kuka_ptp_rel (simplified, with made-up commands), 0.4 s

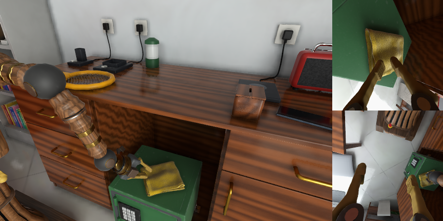R joints 118 20 74 99 114 81 -107, 427 -46 758, 0 0 -100, 0 100 0, 100. L joints 98 -6 -10 82 -104 -30 75, 547 376 456, 39 59 -70, 37 60 71, 15. Torso joints 101. Camera 821 -99 1043, -32 82 -48, 93 37 1

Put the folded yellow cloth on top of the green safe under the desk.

R: PTP_REL {A1 -0.04, A2 0.07, A3 0.06, A4 0.04, A5 -0.05, A6 0.03, A7 0.00}
L: PTP_REL {A1 -3.70, A2 3.42, A3 -0.47, A4 10.29, A5 -26.63, A6 -14.82, A7 20.02}
L: GRIP(26.0)
